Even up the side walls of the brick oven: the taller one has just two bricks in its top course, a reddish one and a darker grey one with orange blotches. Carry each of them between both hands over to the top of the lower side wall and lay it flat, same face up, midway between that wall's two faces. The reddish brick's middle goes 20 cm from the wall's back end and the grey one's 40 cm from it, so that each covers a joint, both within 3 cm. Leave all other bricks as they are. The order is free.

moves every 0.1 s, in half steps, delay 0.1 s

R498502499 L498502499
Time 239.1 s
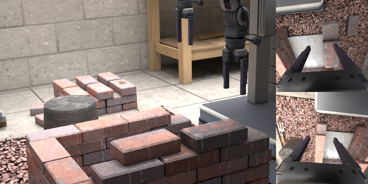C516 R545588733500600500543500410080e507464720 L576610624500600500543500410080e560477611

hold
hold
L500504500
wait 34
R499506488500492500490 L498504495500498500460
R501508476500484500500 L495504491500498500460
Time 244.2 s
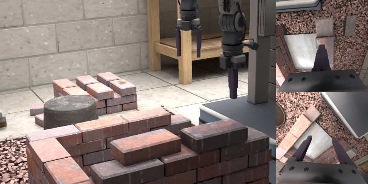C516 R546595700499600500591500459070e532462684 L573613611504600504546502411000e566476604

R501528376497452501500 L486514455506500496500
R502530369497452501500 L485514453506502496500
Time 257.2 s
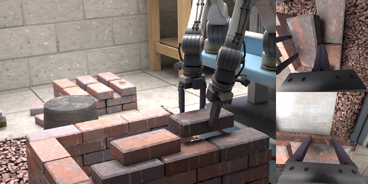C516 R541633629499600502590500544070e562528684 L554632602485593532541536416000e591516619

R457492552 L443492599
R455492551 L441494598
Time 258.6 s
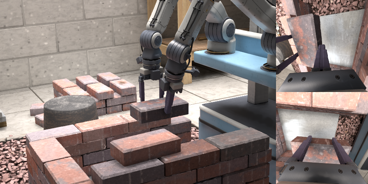C516 R506636673498600502590501543070e543518705 L519634647485593533541536416000e571517642

R441502547 L427496589
R441502547 L427496589
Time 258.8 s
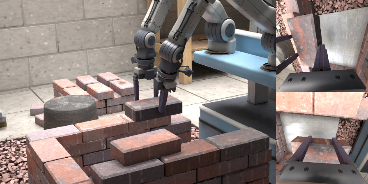C516 R501636679498600502590501544070e540519708 L514635653485593533541536416000e568519645

R441502547498502499500 L425496588
R441502547 L427494589
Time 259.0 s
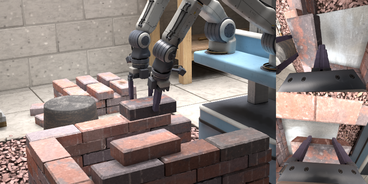C516 R496637685498600502590501544070e537519711 L508636659485593533541536416000e565521648

R443502548 L427494589508500506500
R446502547 L430494588
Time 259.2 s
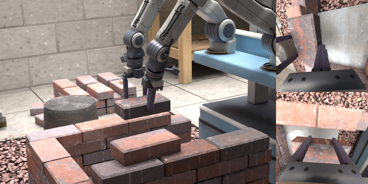C516 R490638690499600502590500544070e534520714 L503636664486593533541536416000e562524651

R449502544 L433494587
R452504543 L435494586
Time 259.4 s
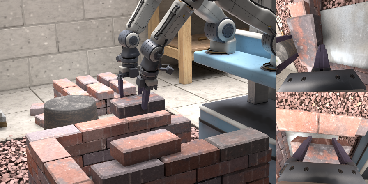C516 R485638696499600502590500544070e531521717 L498637670485593532541536416000e560526654

R455504542 L438494585
R459508542 L442498585
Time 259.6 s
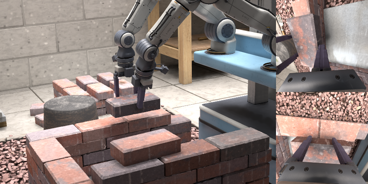C516 R481639701499600502590500544070e528522720 L494638675485593532541536416000e558529657

R465512543 L448502584
R473524536 L457514579
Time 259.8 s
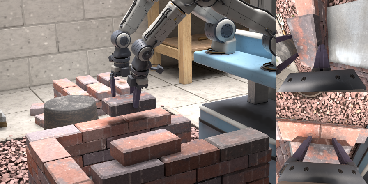C516 R477640707499600502590500544070e526524723 L490639681485593533541536416000e555532660

R480536528 L464524569
R489542513 L472532553
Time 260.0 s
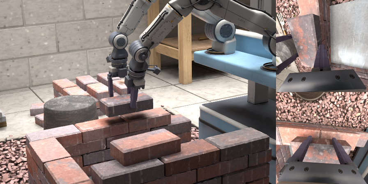C516 R475643711498600502590500544070e524525725 L488641685486593533541536416000e553535663

R496542498 L479532539
R501534489 L484524528
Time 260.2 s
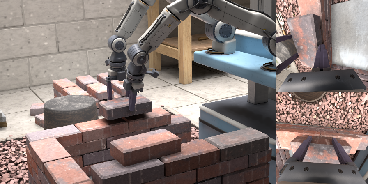C516 R474647714498600502590501544070e521528727 L486645688485593533541536416000e552538665

R503526484 L486514524
R502516483 L487506522506502505500
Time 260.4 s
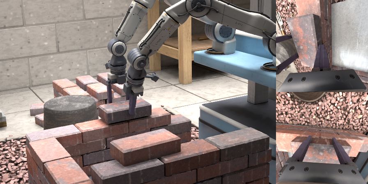C516 R473650714498600502590500544070e519530726 L486649688485593533541536416000e550541665

R503512484 L488504521
R502508487499502497500 L490502515
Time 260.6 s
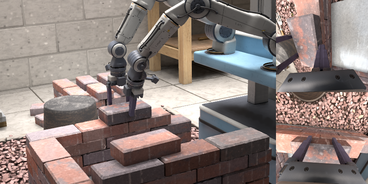C516 R473652714498600502590501544070e518532726 L486650688485593533541536416000e550542665

R499508493 L494506508505502504500
R495504502500502500500 L499506497
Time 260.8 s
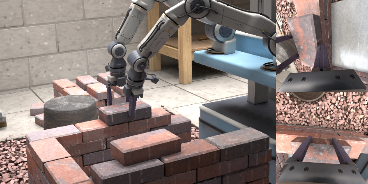C516 R473652715499600502590500544070e518532726 L486650688485593533541536416000e549542665

R490502511 L503506488501500503500
R491502513502502501500 L504506487
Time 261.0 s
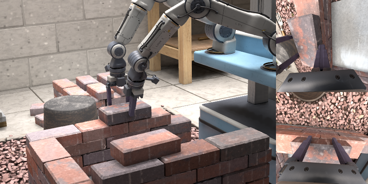C516 R473652714499600502590500544070e518532726 L486650688484593533540537416000e550542665

L503502488500500500500
hold
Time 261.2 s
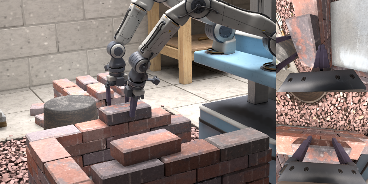C516 R472652716498600502590501543070e517532727 L487651687484593533540537416000e550542664

R499502502
hold
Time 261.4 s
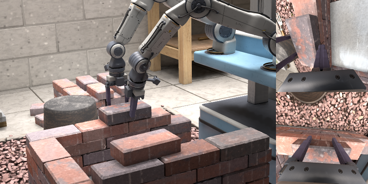C516 R472652716498600503590500543070e517532727 L487651686484593533540537416000e550542664

hold
hold
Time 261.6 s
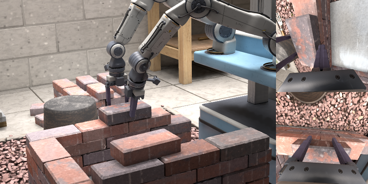C516 R472652716498600503590500543070e517532727 L487651686484593534540537416000e550541664

R499502502
hold
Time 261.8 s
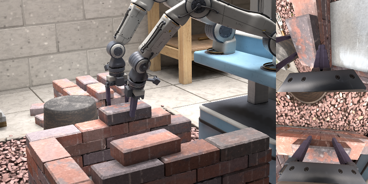C516 R472652716498600503590500543070e517532727 L487651686484593534540537416000e550541664

hold
R500502500
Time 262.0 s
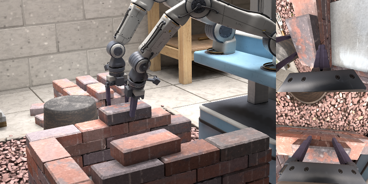C516 R472652716498600503590500543070e517532727 L487650686484593534540537416000e550541664

hold
hold
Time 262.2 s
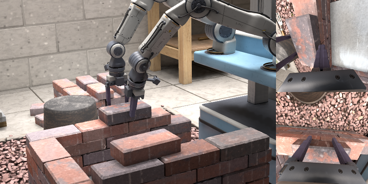C516 R472652717498600503590500543070e517532727 L487650686484593534540537416000e550541664

hold
hold
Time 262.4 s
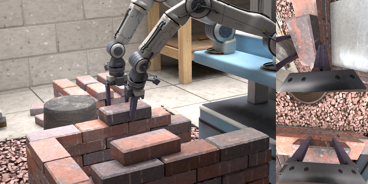C516 R472652716498600503590500543070e518532727 L487650686484593534540537416000e550541664

hold
hold
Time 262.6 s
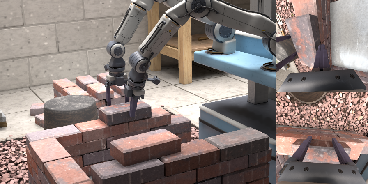C516 R472652716498600503590500543070e518532727 L487650686484593534540537416000e550541664

R497484501499500502465 L500484500501500503500
R497462501497500505500 L500462496
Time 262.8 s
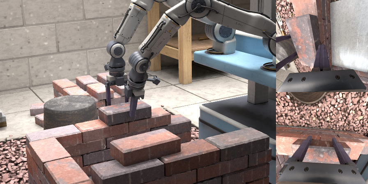C516 R472652716498600503590500543065e518532727 L487650686484593534540537416000e550541664

R495432496497500510500 L502432487501498507500
R497416483498500513500 L504418473503498508500
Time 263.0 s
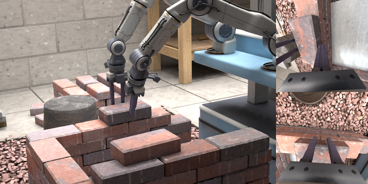C516 R472649717497600502590502543035e519530728 L487648686483593534539538416000e551539664

R501414452498498513500 L509414444505496507500
R510422420499494511500 L515424416506494505500
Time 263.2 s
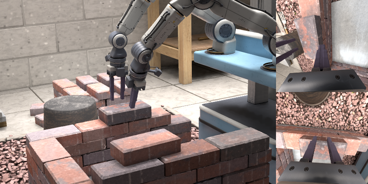C516 R471642716493600501590505543035e523525728 L487641685480592534539539417000e554534663

R514438393502490510500 L520440392509492504500
R516450381503490508500 L521454381510490503500
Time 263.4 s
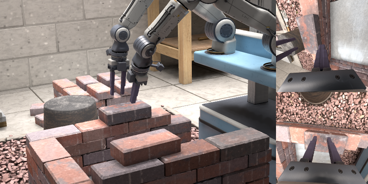C516 R472633708489599501589510545035e527521726 L489632676478591536540542418000e558529659

R517464375503490508500 L521468375510488503500
R518470373500490509500 L521474375510486503500
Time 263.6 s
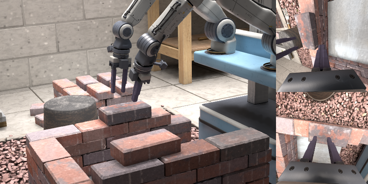C516 R474629697486599501587511548035e531519722 L491628665475589538542545421000e561525653

R519476371500490509500 L522480373511486505500
R519478371498490508500 L521482372510486507500
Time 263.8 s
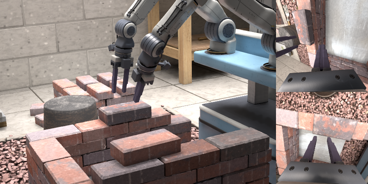C516 R475626686483599501585514550035e534519717 L493625655473588540545548424000e563524647

R518480368497492510500 L520482369509488509500
R518480368497494512500 L520482369508488511500
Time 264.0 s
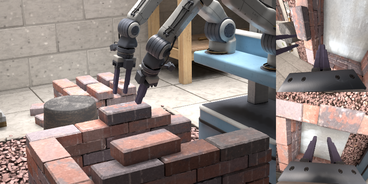C516 R477624675481598501583516553035e536519712 L494624644469586541546551428000e566523640

R518480368494496513500 L520482369509488513500
R517480370494496513500 L520482369508488515500
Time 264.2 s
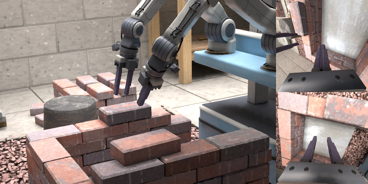C516 R479622664477597500582519554035e538521707 L496622632465584542547555431000e568524634

R516478368491498513500 L520482369505488518500
R516478368491498513500 L520482369502488519500
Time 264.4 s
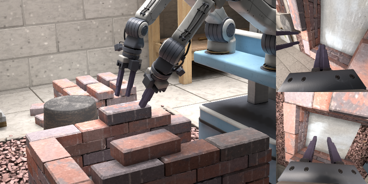C516 R480620653474596497580523554035e540523702 L498620621459581543547559434000e571524628

R517478366488500514500 L520482369500490522500
R518480368486502515500 L518482368498490521500
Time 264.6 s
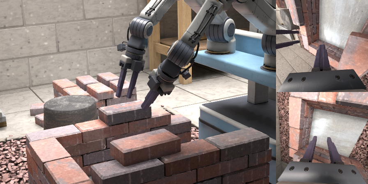C516 R482617641470595495579528554035e542526697 L500618610453578542546562436000e574526623

R519484367484504514500 L518486368497492523500
R517490366482504514500 L519494367495492524500
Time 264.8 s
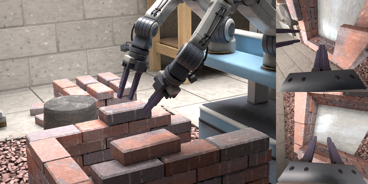C516 R483615630465593491578534552035e544529692 L501616598447575540543565437000e577527617

R517502366482506514500 L519508367495494524500
R517518370480506513500 L519520371493494523500
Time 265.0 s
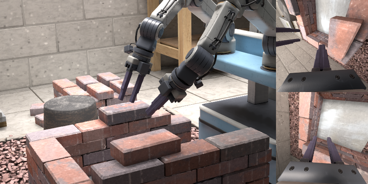C516 R485614618462591487578540549035e546534687 L503615587441571538539567437000e580530612

R516538385483506512500 L517540388495496520500
R511552405487504509500 L514552409495496515500
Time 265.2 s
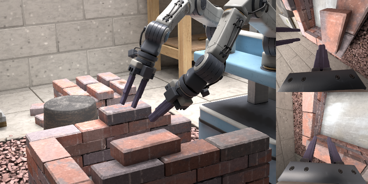C516 R486616607458589483577545545035e547542682 L505617576435567536536568436000e582536606

R508558435490502506500 L509560436498496508500
R503552457 L505552458
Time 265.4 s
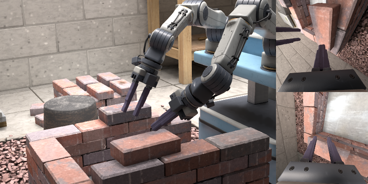C516 R487620599455587481576548543035e548551677 L506621568432565534533569436000e583542600

R501534476 L502536479
R499520488 L501520489500498500500
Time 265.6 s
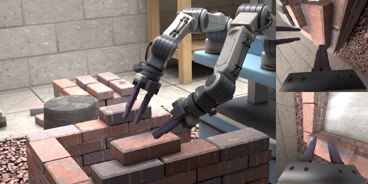C516 R488624596454587479576550542035e549557674 L507625565431564534533569436000e583547597

hold
hold
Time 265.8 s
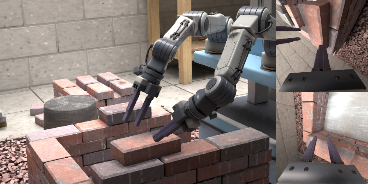C516 R488625595454586479576550542035e549560674 L507627564431564534533569436000e583549597

hold
R498502499
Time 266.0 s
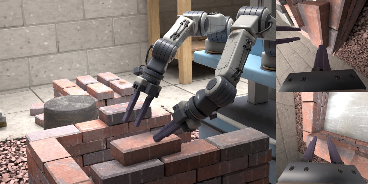C516 R488626595454586479576550542035e549560674 L507627564431564533534569436000e583549597

hold
hold
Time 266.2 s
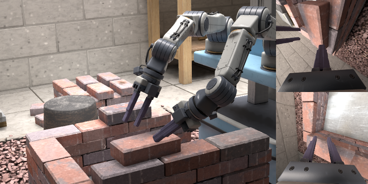C516 R488625595454586479576550542035e549560674 L507627564431564533534569436000e583549597

hold
hold
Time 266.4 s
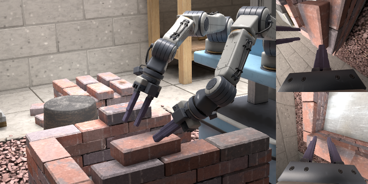C516 R488625595454586479576550542035e549560674 L507627564431564533534569436000e583549597

R499522497 L500518500
R500542496498498499500 L499534502
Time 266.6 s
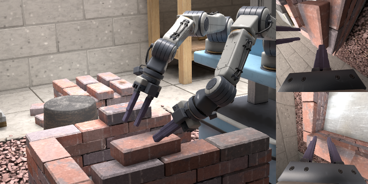C516 R488625595454586479576550542035e549560674 L507627564431564533534569436000e583549597

R501564494 L496550503
R499570493 L496554505
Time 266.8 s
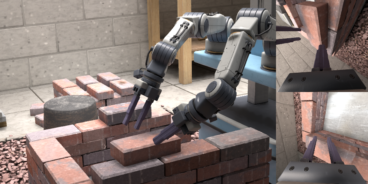C516 R488629595455586478576550542035e548561673 L507630565431564533534569436000e583550596

R503564488 L493548510
R506548483 L491536513
